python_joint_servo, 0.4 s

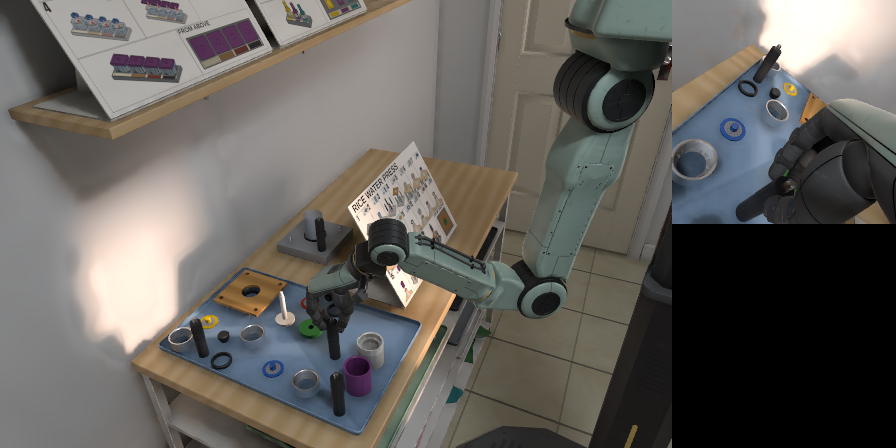R joints -44 2 122 -21 -93 29, 454 282 119, 0 0 -100, 99 14 0, 17, tips 19 38 149, 30 73 150, 8 75 150, -13 50 69. Torso joints 680. Base. Camera -70 902 877, 53 -66 -53, -80 -59 -6
arm.servo_j([-0.768, 0.031, 2.135, -0.362, -1.620, 0.513])
arm.gripper.move(0.017)
arm.move_thumb(0.019, 0.038, 0.149)
arm.move_index(0.030, 0.073, 0.150)
arm.move_middle(0.008, 0.075, 0.150)
arm.move_ring(-0.013, 0.050, 0.069)
torso.move(0.680)
base.move(0.000, 0.000, 0.000)

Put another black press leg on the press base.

arm.servo_j([-0.723, 0.065, 2.153, -0.332, -1.652, 0.450])
arm.gripper.move(0.001)
arm.move_thumb(0.020, 0.049, 0.146)
arm.move_index(0.030, 0.069, 0.149)
arm.move_middle(0.008, 0.069, 0.148)
arm.move_ring(-0.013, 0.052, 0.068)
